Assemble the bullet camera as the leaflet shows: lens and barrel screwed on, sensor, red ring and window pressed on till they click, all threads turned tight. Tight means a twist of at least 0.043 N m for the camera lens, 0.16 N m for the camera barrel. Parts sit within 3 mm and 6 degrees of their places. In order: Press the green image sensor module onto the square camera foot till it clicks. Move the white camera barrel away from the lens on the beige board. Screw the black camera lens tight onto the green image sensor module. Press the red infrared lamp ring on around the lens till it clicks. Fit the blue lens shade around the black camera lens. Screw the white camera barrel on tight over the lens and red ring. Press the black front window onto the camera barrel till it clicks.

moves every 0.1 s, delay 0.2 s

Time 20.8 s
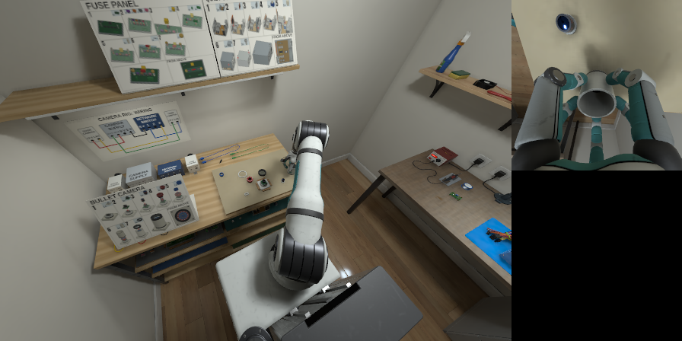C551 R562724435500600500543500590059t500461647i536488647m522530647r478530647l464488647e545596358

hold
R499498499
R499497499i499500500
hold
R500495498500498500500
R500484498500492500500
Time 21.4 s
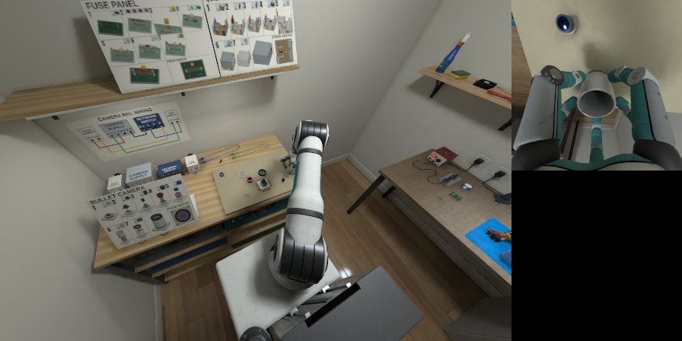C551 R561724435500600500543500590065t500459647i539487647m524533647r476533647l461487647e545595358

R500473498500486500500
R497473496500483500500
R493479491500483500500
R488485485500482500500
R484490479500482500500
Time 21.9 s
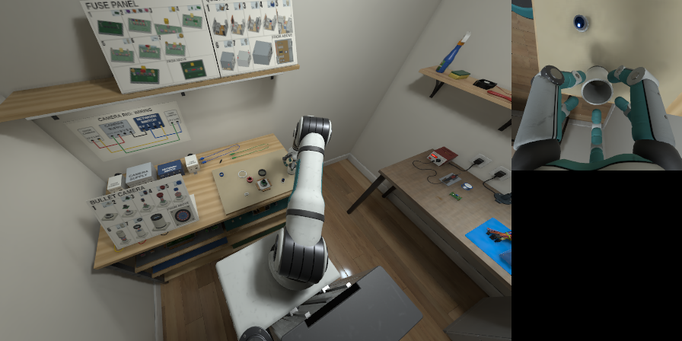C551 R561715434500600500526500596065t500459647i538487647m524533647r476533647l461487647e545589356

R480496475500482500500
R478500473500483500500
R479504473500483500500
R480506474500483500500
R483506478500485501500
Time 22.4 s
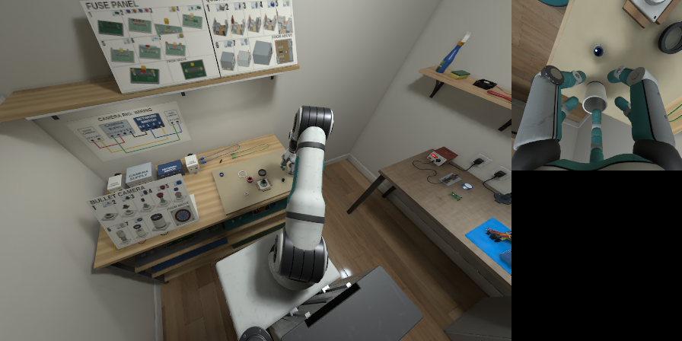C551 R553712424500600500494500600065t500459647i538487647m524533647r476533647l461487647e541578351

R488505484500489501500
R494503491500494500500
R498501496
hold
hold
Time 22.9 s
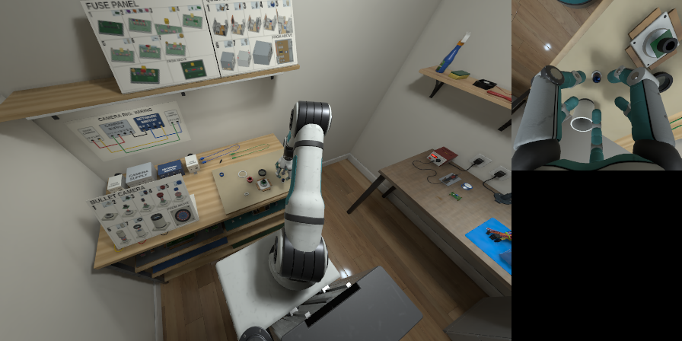C551 R545715414500600501471499596065t500459647i538487647m524533647r476533647l461487647e537573349

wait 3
R500510499t500504500i496502500m498497500r502497500l504502500
R500521499t500507500i492503500m496494500r504494500l508503500
R499528499t500510500i490503500m494491500r506492500l510504500
R500528499t500511500i494502500m493491500r507491500l511504500
R500524499500500500500t500505500i494502500m497495500r503496500l506502500
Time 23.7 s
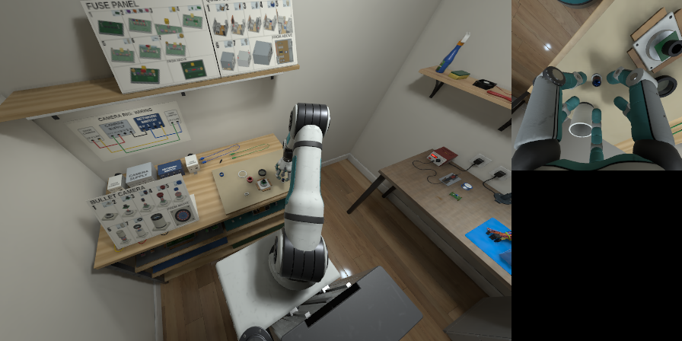C551 R545719414500600500471500596059t500463647i535489647m522530647r478530647l465488647e538577351

R500516499t500504500i495502500m497496500r503496500l505501500
R500508499t500503499i494502498m497496498r503496498l505502498
Rt500502500i498501500m499498500r501499500l501500500
Ri499500500r501499500
Rl499500500
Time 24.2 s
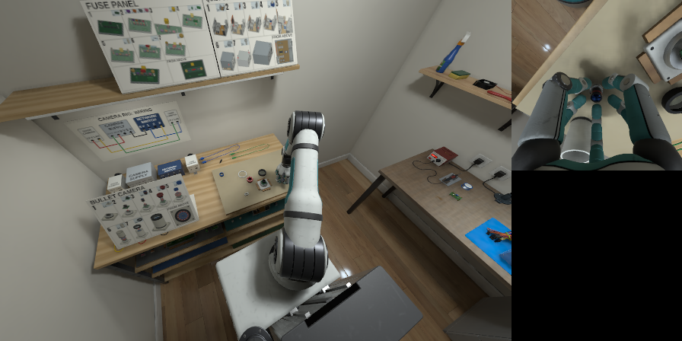C551 R545730414500600500471500596037t500473647i525492647m516521647r484522646l475492647e538585355

Rt500502500i498500500m499499500l502501500
Rt500505500i495502500m497496500r502497500l505502500
Rt500505500i495502500m496496500r503496500
Rt500505500i494502500m496496500l506502500
Rt500505500i494502500m496495500r503496500l506502500
Rt500505500i494502500m497495500r503496500l506502500
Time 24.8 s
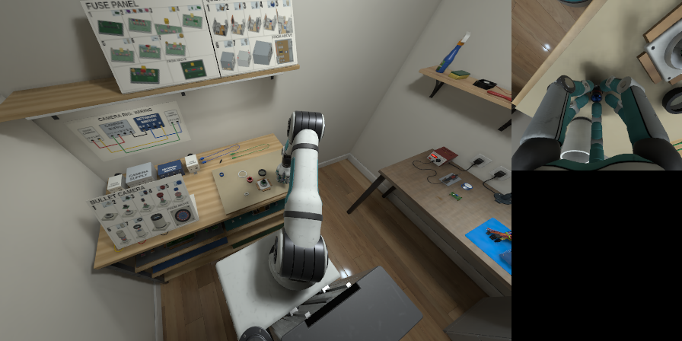C551 R545730414500600500471500596028t500479647i520494647m513518647r487518647l480494647e538585355

Rt500505500i494502499m497495499r503496500l506502499
Rt500506500i494502499m496495499r503496500l506502499
Rt500500499i499500499m499499499r503496500l501500499
Rt500500499i499500499l501500499
Rt500506497i493502496m496494496r503496497l508502496
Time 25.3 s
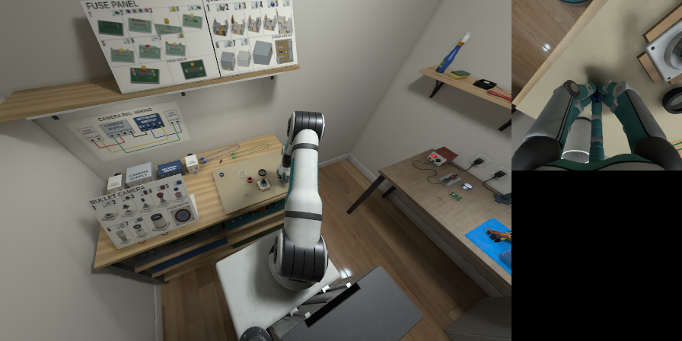C551 R545730414500600500471500596016t500484648i515496648m509513648r490513647l485496648e538584355

Rt500510496i488504494m493491495r505493495l512504494
R500497498t500512495i485505492m491488493r507490493l515505492
R498487498r507490493
R494476498500498500500t500510495m492488492l515504492
R484471496500492500500i486503492
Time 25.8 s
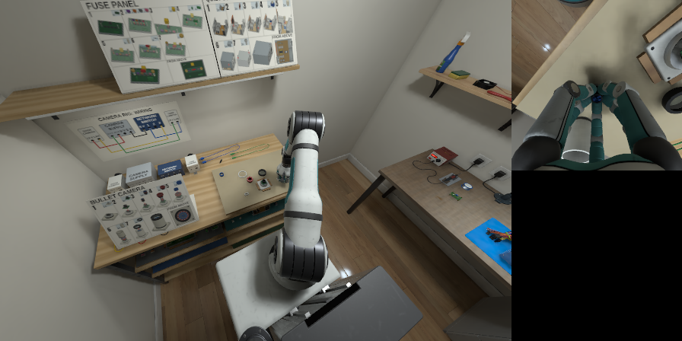C551 R545728414500600500471500596014t500486647i514496647m508513647r491513647l485496647e538583354

R472471493500485500500
R460474490500482500500
R454479489500481500500
R454486489500481500500
R457492490499482500500
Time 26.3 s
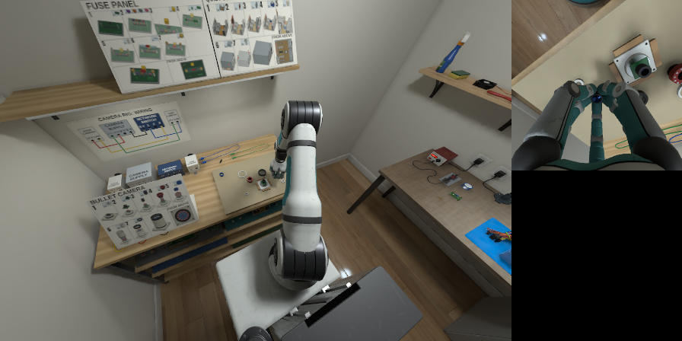C551 R531716411500600501451500587014t500486647i514496647m508512647r491513647l486496647e531573350

R466496492499485500500
R476499494500488501500
R488500496500493501500
hold
R500499500
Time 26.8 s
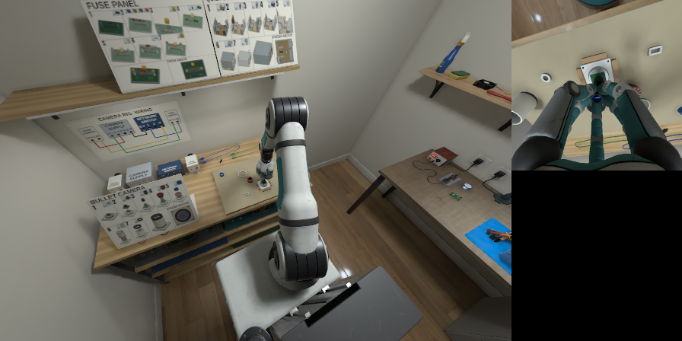C551 R513713407500600500429500570014t500486647i514496647m508512647r491513647l486496647e521569346

hold
hold
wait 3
R501505498
R501511497
R501511498
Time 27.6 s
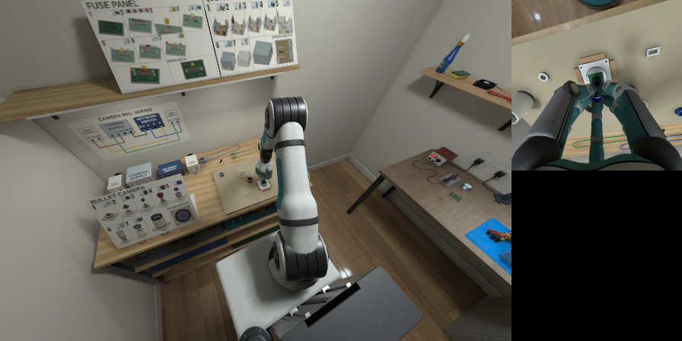C551 R513713407500600500429500570014t500486647i514496647m508512647r491513647l486496647e520569346

R500507499
R500504499
R500504499i487503493m493488493r507489493l515503492
R501504499
R501503499500503500500
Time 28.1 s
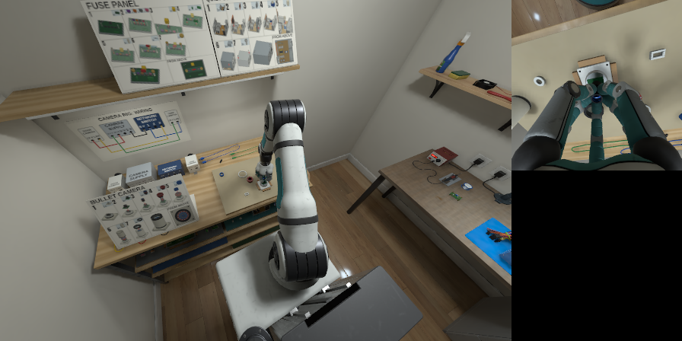C551 R513718407500600500429500570014t500486647i514496647m508512647r491513647l486496647e520572348

R500501499500522500500
R500501499500542500500
R500501499500552500500
R500501499500555500500
R500501499500555500500
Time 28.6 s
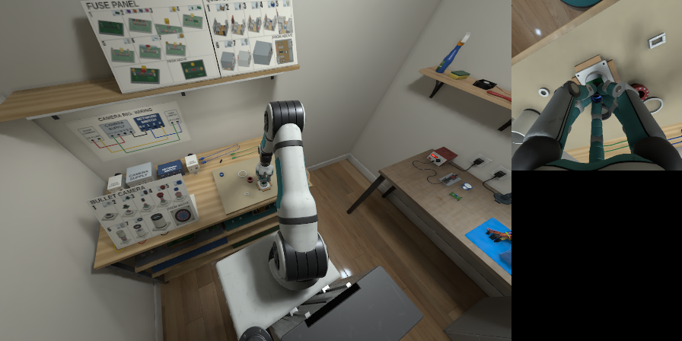C551 R513719407500600500453500588014t500486647i514496647m509512647r491513647l486496647e520573349

R500501499500555500500
R500501499500555500500
R500501499500555500500
R500501499500555500500
R500501499500555500500
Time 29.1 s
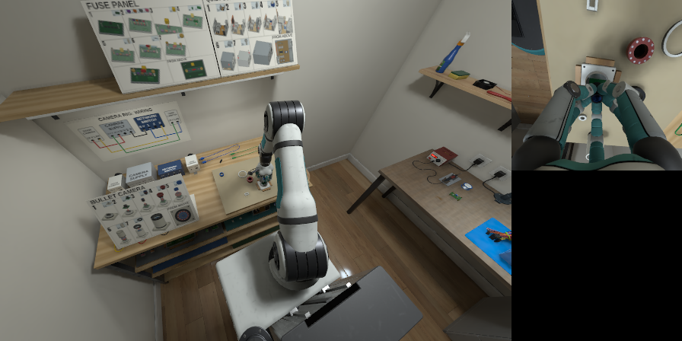C551 R513719407500600500557500582014t500486647i514496647m509512647r491513647l486496647e520573349

R500501499500555500500
R500501499500555500500
R500501499501554500500
R500501499501554500500
R500501499500555500500
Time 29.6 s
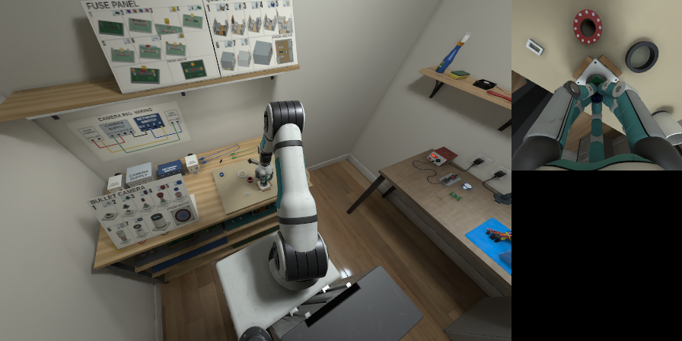C551 R513719407500600500600500507014t500486647i514496647m509512647r491513647l486496647e520573349

R500501499500555500500
R500501499500555500500
R500501499500551500500
R500501499500533500500
R500501499500513500500
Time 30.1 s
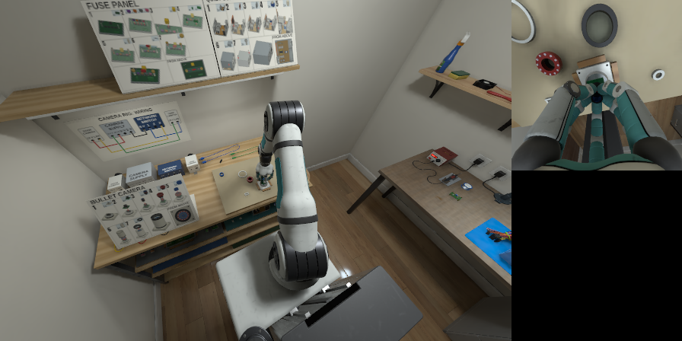C551 R513719407500600500553500415014t500486647i514496647m509512647r491513647l486496647e520573349

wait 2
R500500499t500507496i490502495m494491494r505491494l511503494
Rt500503498i497501498m498497498r502497498l504501498
R500499499500499500500t500499500i501500500m500501500r500501500l499500500
R500499499500497500500
R500500499500493500500t500499500m500501500r499501500l499500500
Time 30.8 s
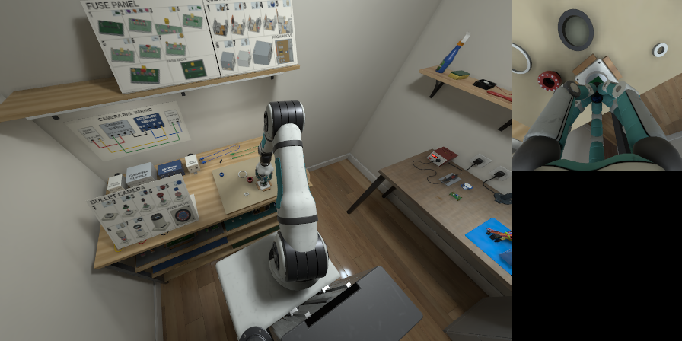C551 R513719407500600500535500406014t500485647i514496647m509512647r491513646l486496647e520573349

R500500499500486500500i500500499m501500500
R500499499500470501500t500497500i502499500m502502500r498502500l497499500
R500499499500455501500t500496500i504498500m503503500r498503500l496499500
R501499499501447500500r499502500
R501499499501445500500m501501500r499500500l498499500
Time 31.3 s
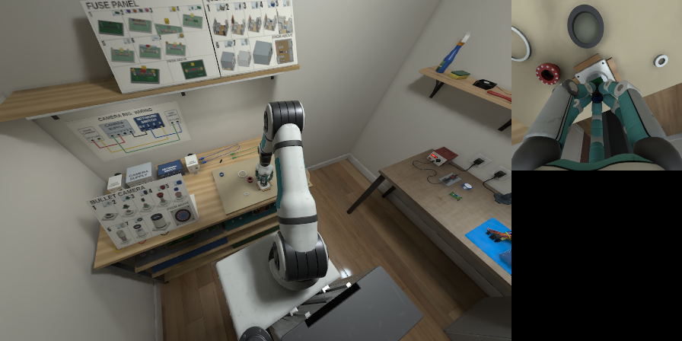C551 R513719407500600500564500423020t500482647i517495647m511515648r489515647l483495647e520573349

R500499499500445500500t500500499i500500499m500500499r500499500l500499499
R500499499500445500500m499499499
R501499499500445500500
R501499499500445500500
R501499499500446500500
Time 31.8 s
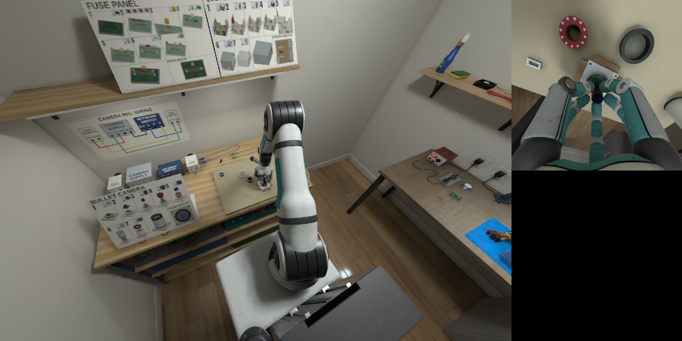C551 R513719407500600500599500513023t500480647i519494646m512516647r489516647l481494647e520573349

R500499499500446500500
R500499500500445500500
R500499500500445500500
R501500499500445500500
R501500499500445500500
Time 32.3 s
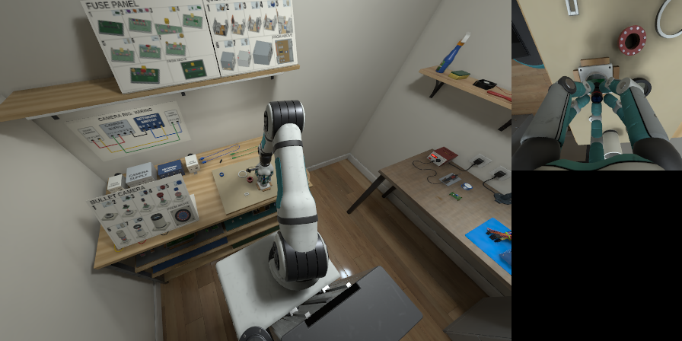C551 R513719407500600500551500586023t500480646i519494646m512516647r489516647l481494647e520573349

R501499499500445500500
R500499499500446500500
R500499499500446500500
R500499499500445500500
R501499499500445500500
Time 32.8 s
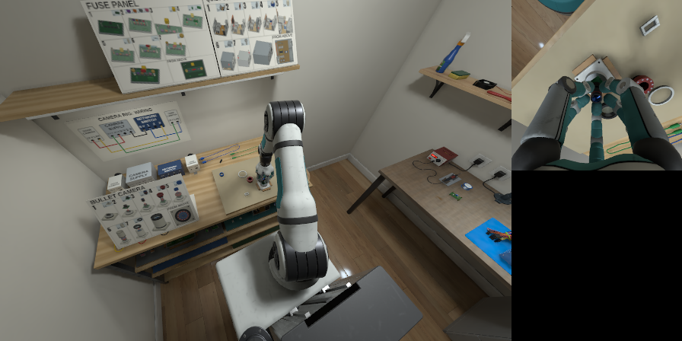C551 R513719407500600500455500589023t500480646i519494646m512516647r489516647l481494647e520573349

R501499499500445500500
R500499499500445500500
R500499500500445500500
R500499500500445500500
R501499499501445500500
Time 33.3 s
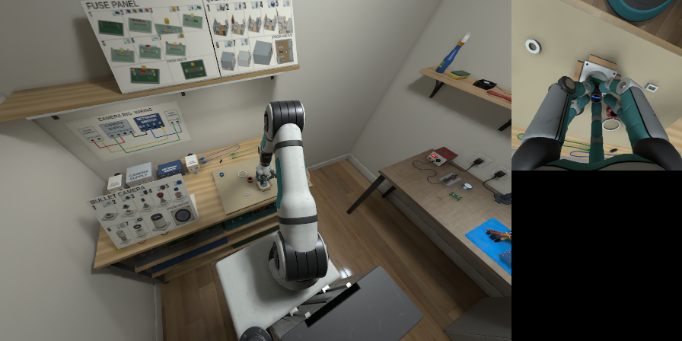C551 R513719407500600500400500499023t500480646i519494646m512516647r489516647l481494647e520573349

R501499499501446500500
R501499499500449500500
R500499499500468500500
R500500499500488500500
hold
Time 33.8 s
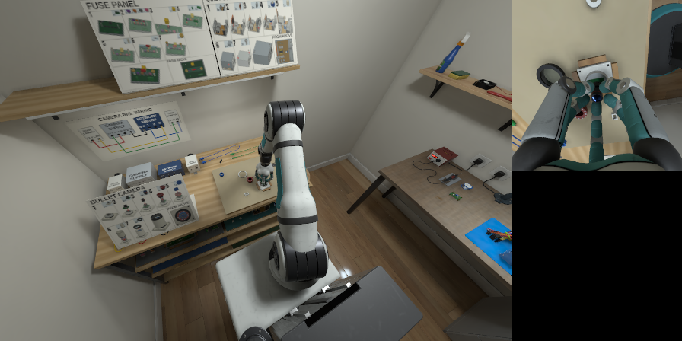C551 R513719407500600500443500418023t500480646i519494646m512516647r489516647l481494647e520573349

hold
Rt500501500i499500500m499499500r501499500l501501500
Rt500505500i496501500m497496500r503496500l505502500
hold
Rt500505500i495501500m497496500r503496500l505501500
Rt500499500i499500500r503495500l505502500
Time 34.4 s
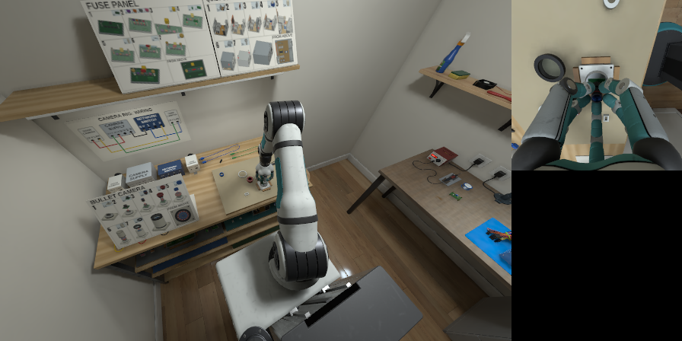C551 R513719407500600500446500416018t500483647i517495647m510514647r490514647l483495647e520573349

Rt500503499i496501498m497496498r503497498l504501498
Rt500506497i492502496m495493495r505493495l508502495
Rt500509495i489503493m493491493r506491493l510503493
R501499499500503500500t500507496i491503495m495493495r505493495l508503495
R501499499500522500500
R500499499500542500500
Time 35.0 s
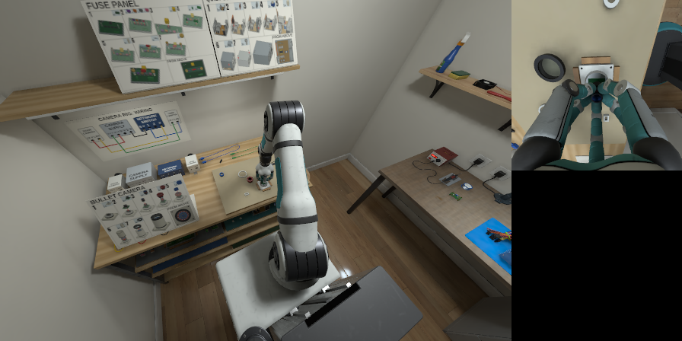C551 R513719407500600500446500416014t500484647i515495647m509512647r492511647l486495647e520573349

R500500499500551500500i491503495m495492495r506492495l509503495
R500500499500553500500t500508496i489503494m493490494r507491494l511503494
R500499499500553500500t500509495m493490493r507490493
R500499499500553500500
R500500499500553500500i489504493
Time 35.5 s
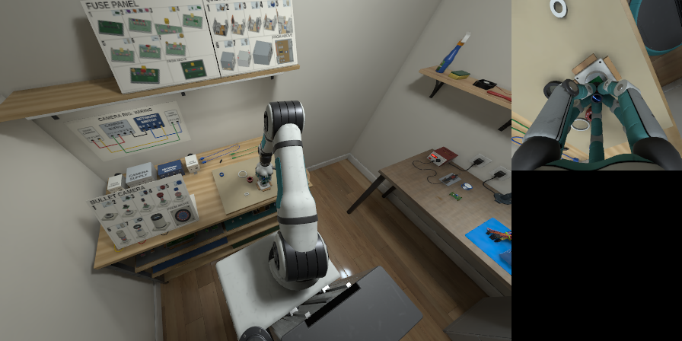C551 R513720407500600500402500480014t500484646i515495646m509512646r492511647l486496646e520573349

R500500499500554500500
R500499499500554500500
R500499499500553500500
R500499499500553500500
R500499499500554500500
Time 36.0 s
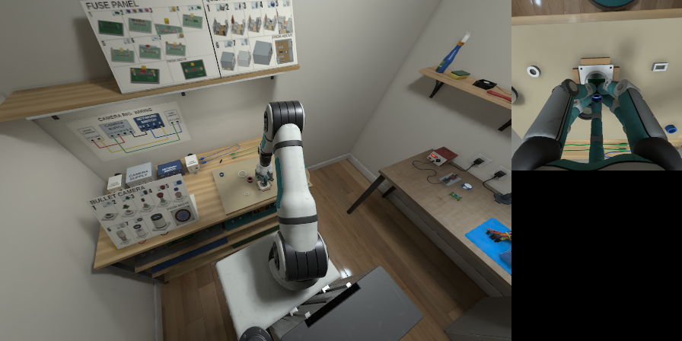C551 R513720407500600500422500563013t500484646i515495646m509512646r492511646l486495646e519573349

R500499499500554500500
R500500499500553500500
R500500499500553500500
R500499499501553500500
R500499499501553500500
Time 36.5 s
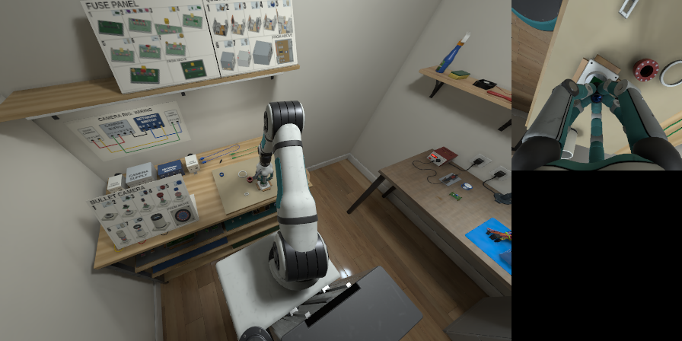C551 R513720407500600500518500598013t500485646i515495646m509512646r492511646l486495646e519573349

R500499499500553501500
R500500499500554501500
R500500499500554500500
R500499499500553500500
R500499500500553500500
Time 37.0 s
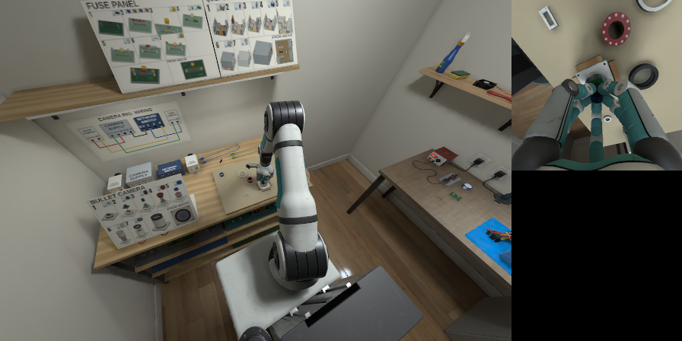C551 R513720407500600500592500539013t500485646i515495646m509512646r492511646l486496646e520573349

R500499500501554500500
R500499499501554500500
R500499499500553500500
R500499499500553500500
R500500499500553500500
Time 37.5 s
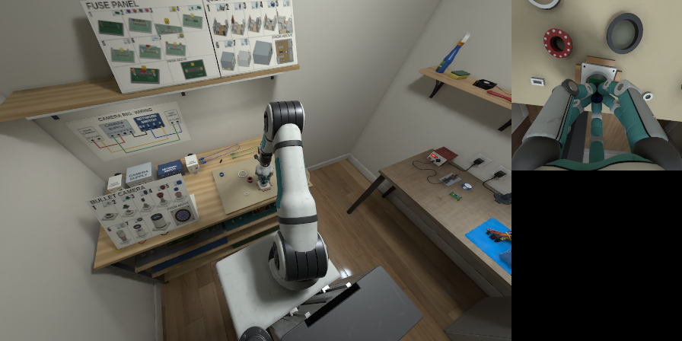C551 R513720407500600500584500445013t500485646i515495646m509512646r492511646l486496646e520573349

R500499499500538500500
R501499499500517500500i489503495m494490494
hold
Rl512503493
Rt500508496i490503495m495491495r506491494l511502494
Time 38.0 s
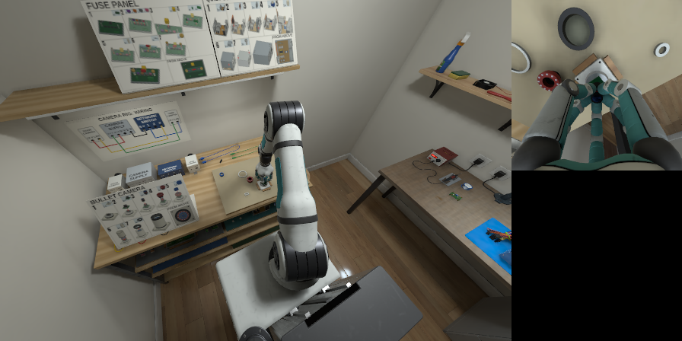C551 R513720407500600500535500406013t500485646i515495646m509512646r492511646l486496646e520573349

Rt500503499i495501498m498496498r503496498l505501498
R500499499t500499500i500500499m500500499r500501500l499500500
R500498499500499500500i501500500m500501500
R500499500500498500500m500501500r499501500l499500500
R501499500500494500500t500499500i501500500m500501500
R501499499500489500500t500498500i502499500m501501500r499501500l498499500
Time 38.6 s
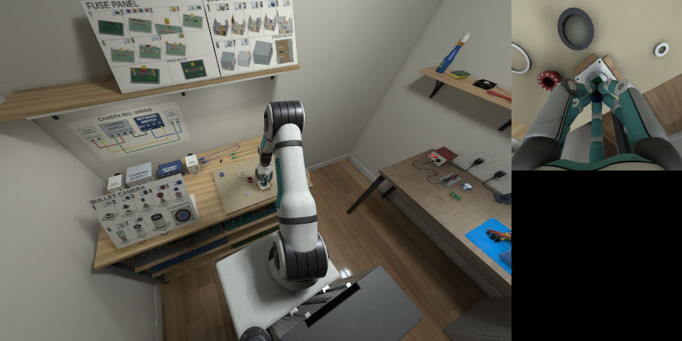C551 R513720407500600500536500407017t500483647i517495647m510513647r491513647l485495647e520573349

R500499499500475500500r499501499
R500499499501458500500i500500499
R500499499501448500500i499500500m501501500r499502500l498500500
R501499499500446500500i499500500l499500500
R501499499499446500500i500500501
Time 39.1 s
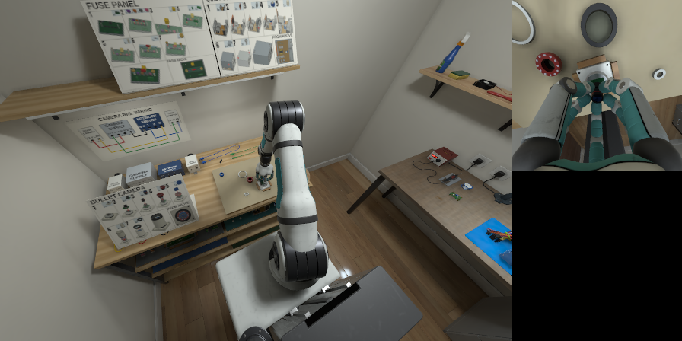C551 R513720407500600500574500433020t500481647i518494646m511515647r490514646l483494647e520573349

R501499499500445500500
R500499500500445501500i501500500
R500499499500445500500
R501499499500445500500
R501499499500445500500
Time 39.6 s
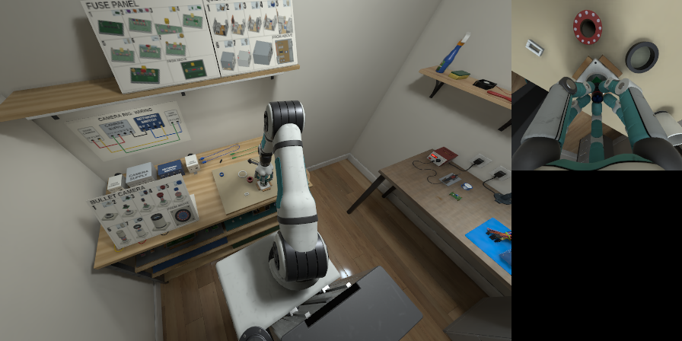C551 R513719407500600500593500536022t500481647i518494647m511515647r489515646l482494647e520573349

R501499500500446500500
R500499499500446500500
R500499499500445500500r499501500
R500499499500445500500
R500499499500445500500
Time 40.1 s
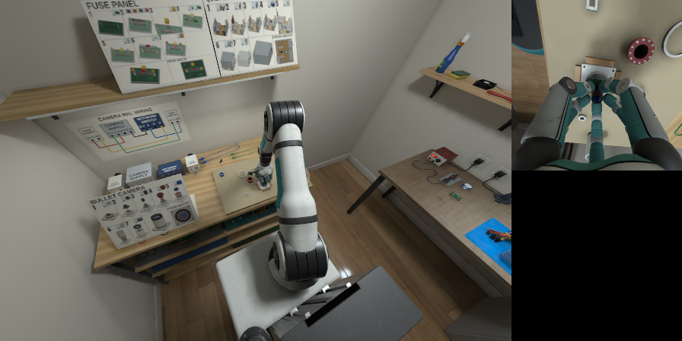C551 R513719407500600500519500598022t500481647i519494647m511515647r489515646l482494647e520573349

R501499499500445500500
R501499499500445500500
R501499500500445500500
R500499499500446500500
R500500499500446500500
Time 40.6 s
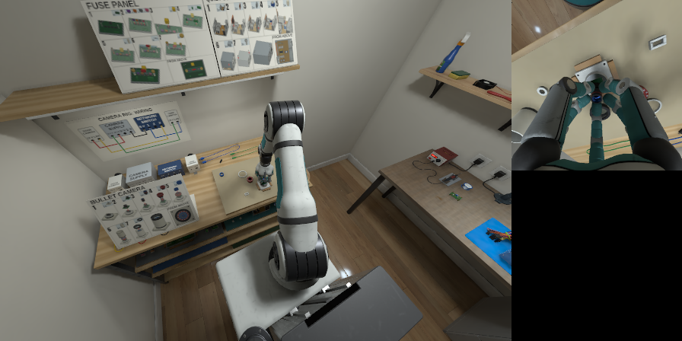C551 R513719407500600500434500575022t500481647i519494647m511515647r488516646l482494647e520573349

R500500499500445500500
R501499499500445500500
R501499499500445500500
R500499499500445500500
R500499500500445500500
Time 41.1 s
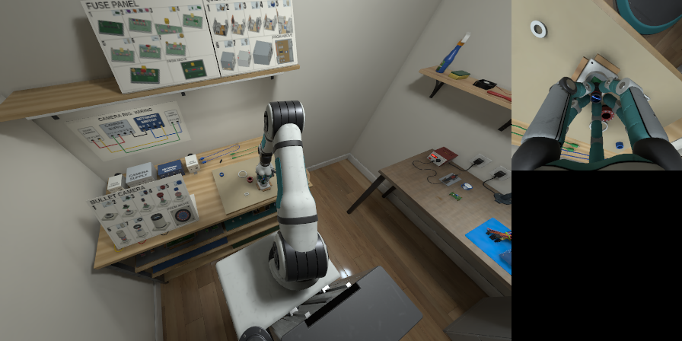C551 R513719407500600500401500485022t500481647i519494647m511515647r488516646l482494647e520573349

R500499500500446500500
R501499499500462500500
R501499499500483500500
hold
R500499499
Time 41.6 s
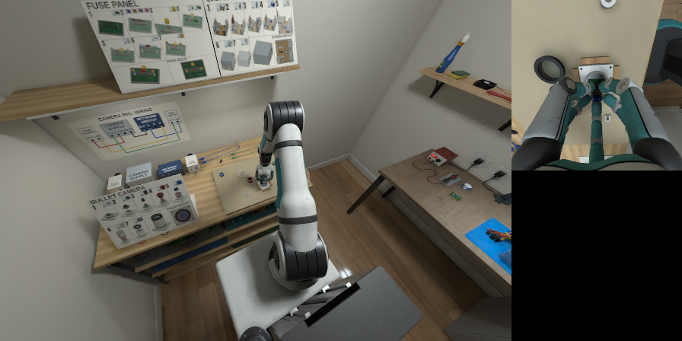C551 R513719407500600500446500416022t500481647i519494647m511515647r488516646l482494647e520573349

Rt500501500i499500500m499499500l501500500
Rt500504500i496501500m497497500r502497500l504501500
Rt500505500i495501500m497496500r503496500l505502500
Rt500505500i495502500m497496500l505502500
Rt500500499i497501500m500499500r503496500l501500500
Rt500503498i497501498m498497498r501499499l503501498
Rt500506497i493502496m495493496r504495497l508502496
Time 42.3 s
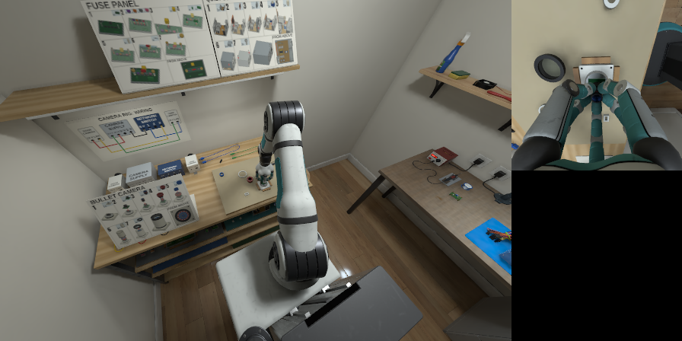C551 R513719407500600500446500416016t500484647i516495647m509513648r490513647l485495648e520573349

Rt500510496i489504493m493490493r506492494l513504493
Rt500510495i487504492m492489492r507490493l514504492
R501500499501515500500i487504493
R501500499501537500500m492489493
R500500499500550500500
R500500499500553500500
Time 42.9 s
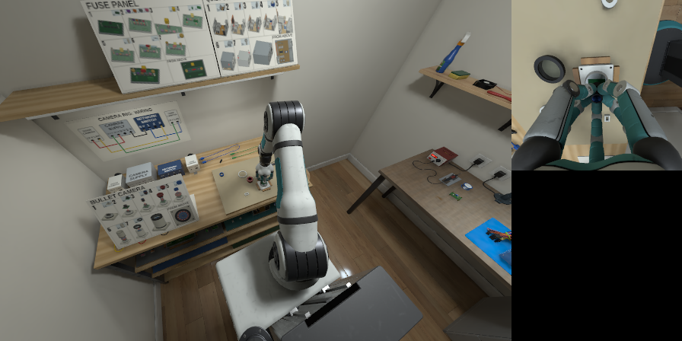C551 R513720407500600500439500420014t500485647i514496646m509512647r491512646l486496647e520573349

R500500499500553500500
R500500499500553501500
R501500499500553501500
R501500499500554500500
R500500499500554500500
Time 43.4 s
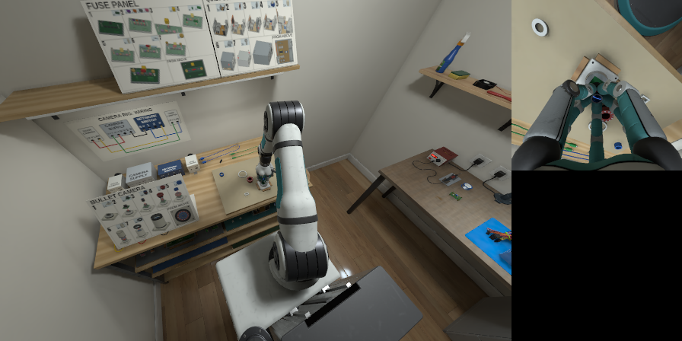C551 R513720407500600500400500503014t500485647i514496647m509512647r491512646l486496647e520573349

R500500499500553500500
R500500499500553500500
R500500499500553500500
R500500499500554500500
R500500499500554501500
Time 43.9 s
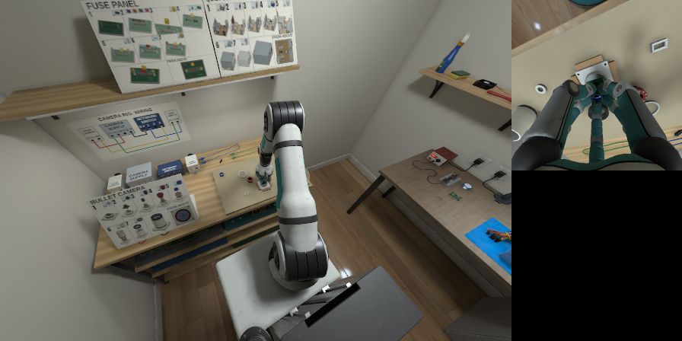C551 R513720407500600500447500585014t500485647i514496647m509512647r491512646l486496647e519573349

R500500499500553501500
R500500499500553500500
R500500499500553500500
R500500499500554500500
R501500499500554500500
